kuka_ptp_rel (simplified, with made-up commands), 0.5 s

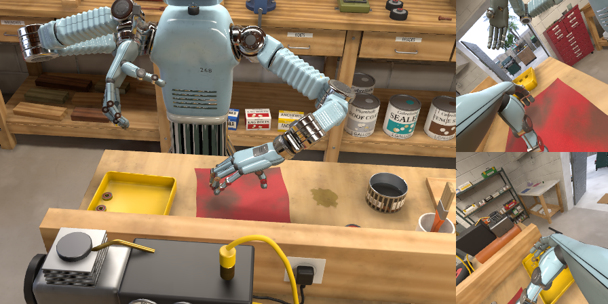R joints 93 69 -41 130 -109 94 -24, 517 -67 291, 36 81 -46, 72 -55 -42, 108, tips 16 23 126, 25 155 127, 7 155 127, -11 156 122, -28 156 103. L joints 49 64 -26 90 113 -77 -56, 519 176 46, 0 0 -100, -12 99 0, 108, tips 16 -25 127, 25 -151 128, 6 -151 127, -11 -152 123, -28 -153 105. Torso joints 336. Camera 1518 211 935, -79 -5 -62, -8 100 1

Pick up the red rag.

L: PTP_REL {A1 -2.63, A2 -1.62, A3 -0.63, A4 -0.85, A5 -1.63, A6 1.66, A7 -2.66}
L: GRIP(91.7)
L: SET_thumb({thumb_x 0.0, thumb_y -2.8, thumb_z -0.6})
L: SET_index({index_x -0.1, index_y 0.9, index_z 1.1})
L: SET_middle({middle_x 0.0, middle_y 0.6, middle_z 0.1})
L: SET_ring({ring_x 0.1, ring_y 1.1, ring_z 0.0})
L: SET_little({little_x 0.0, little_y 2.2, little_z 0.2})
